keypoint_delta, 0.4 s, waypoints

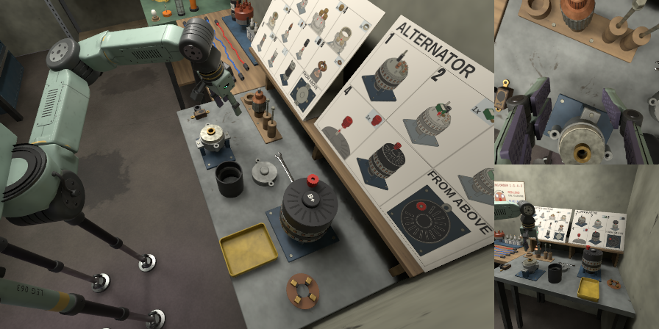R -74 539 599, 20 96 20, 69 1 -73, 61. Base. Camera 679, -3 82 57, 100 4 0

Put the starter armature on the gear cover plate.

R526543568596467529558465492 B500500500
